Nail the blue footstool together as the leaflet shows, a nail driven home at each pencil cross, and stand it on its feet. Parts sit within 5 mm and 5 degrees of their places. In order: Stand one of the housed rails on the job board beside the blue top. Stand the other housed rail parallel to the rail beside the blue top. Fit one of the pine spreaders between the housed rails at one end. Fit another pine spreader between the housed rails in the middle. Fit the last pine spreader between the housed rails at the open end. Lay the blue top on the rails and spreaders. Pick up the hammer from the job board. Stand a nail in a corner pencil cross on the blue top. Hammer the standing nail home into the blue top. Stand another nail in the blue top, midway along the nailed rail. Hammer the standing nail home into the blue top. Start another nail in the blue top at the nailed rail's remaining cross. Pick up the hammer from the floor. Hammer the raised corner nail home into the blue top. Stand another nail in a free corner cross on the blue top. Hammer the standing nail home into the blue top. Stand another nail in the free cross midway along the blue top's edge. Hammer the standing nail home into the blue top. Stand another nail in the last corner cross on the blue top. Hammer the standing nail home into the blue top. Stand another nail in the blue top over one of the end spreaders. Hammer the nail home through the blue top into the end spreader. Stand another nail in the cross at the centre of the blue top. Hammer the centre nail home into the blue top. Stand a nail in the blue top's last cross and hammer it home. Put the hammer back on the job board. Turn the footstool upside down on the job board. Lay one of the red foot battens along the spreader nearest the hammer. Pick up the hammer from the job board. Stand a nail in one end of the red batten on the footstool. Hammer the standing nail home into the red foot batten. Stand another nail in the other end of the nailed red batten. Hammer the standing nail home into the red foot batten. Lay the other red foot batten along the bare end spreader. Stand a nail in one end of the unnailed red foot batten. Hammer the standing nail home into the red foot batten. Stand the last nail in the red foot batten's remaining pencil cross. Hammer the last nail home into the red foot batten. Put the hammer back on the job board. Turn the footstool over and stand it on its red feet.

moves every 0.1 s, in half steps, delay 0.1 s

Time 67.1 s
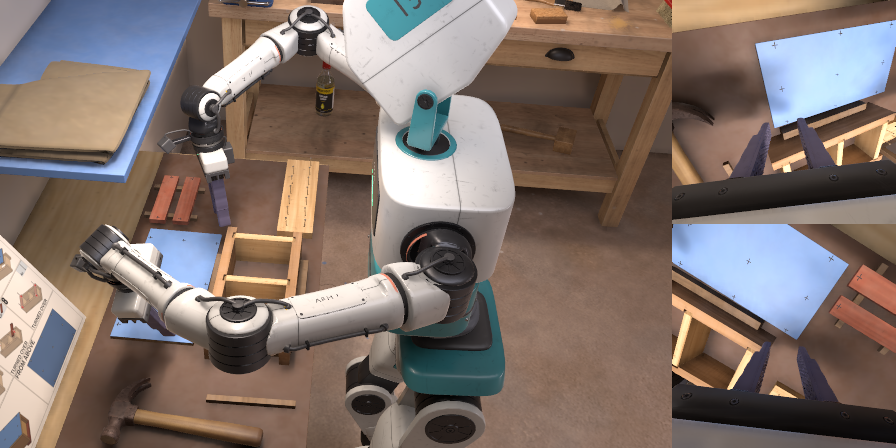C542 R453766547511599487464516592044e498686608 L441767475526592528507469595044e480696408

R464518520492484509500
R480510510495492506500
hold
R500500500501500502500
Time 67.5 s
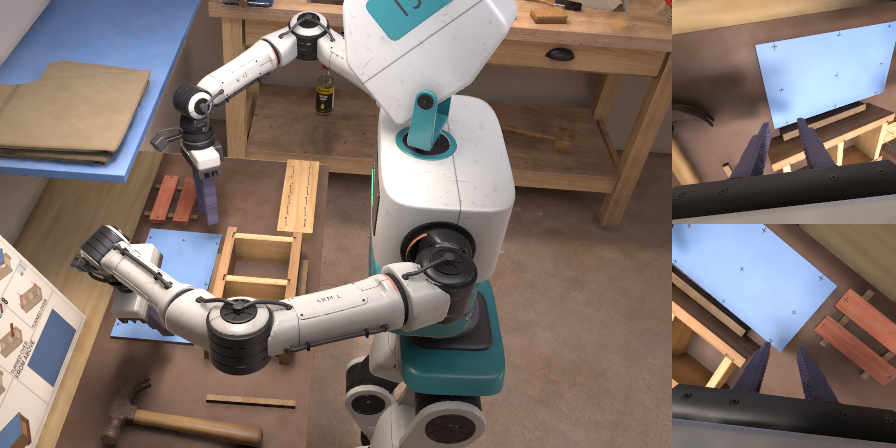C542 R448769550508598484457518588044e499689609 L440767475526592528507469595044e480696407

hold
R500504500 L500502500
R499520498 L501518502499500498500e498500507
R501536497e494510495 L499536504
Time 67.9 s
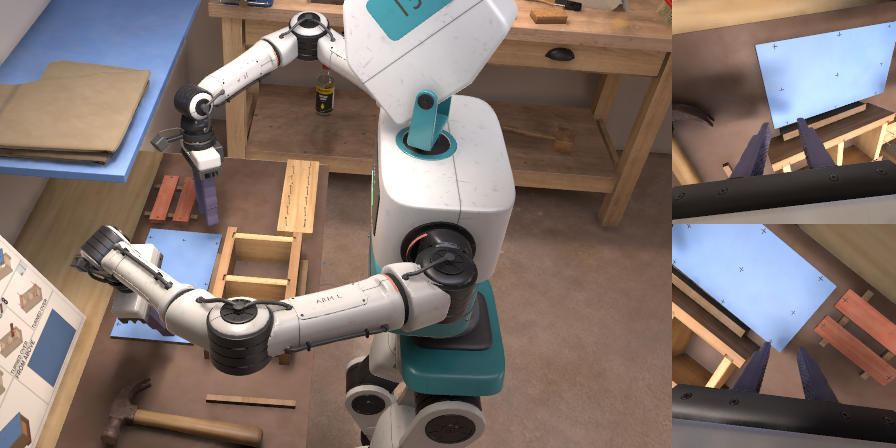C542 R448771550507598484457518588044e498689609 L441769475526592528507469595044e480696408

R501546497e494512495 L498542507
R499546496498500501500e494514495 L500542506
R501538496e494516495 L501536504497498499500
R499524496 L499524503
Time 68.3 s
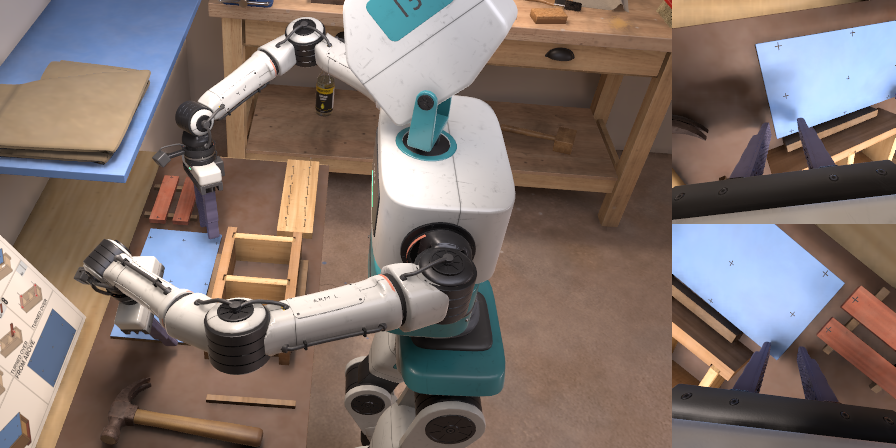C542 R448780549508598483457518588044e497692607 L440778476527592528506470595044e479699410

R500514500 L501512502500500500500
R500504500
R500502494 L500500506
R500502487 L500500513
